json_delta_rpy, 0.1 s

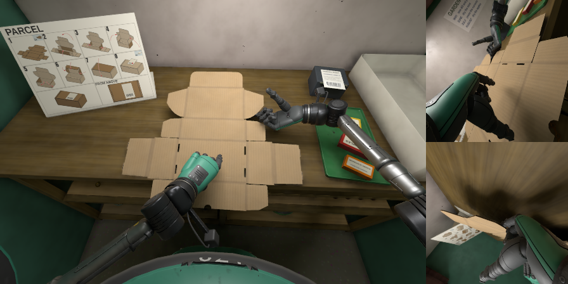R 568 -115 115, 17 91 38, 7 37 -93, 72, tips 15 -12 123, 15 105 124, 6 44 75, -10 40 66, -21 39 60. L 350 39 48, 47 8 -88, -72 61 -33, 72, tips 15 12 123, 15 -106 124, 6 -44 75, -10 -40 66, -21 -39 60. Base. Head 3 50. Camera 107 4 541, 58 4 -82, 6 -100 0

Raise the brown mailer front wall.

{"right": {"grip": 0.74}, "left": {"position": {"x": 2.3, "y": -4.9, "z": 1.6}, "rotation": {"roll": 4.8, "pitch": -1.6, "yaw": -2.7}}}
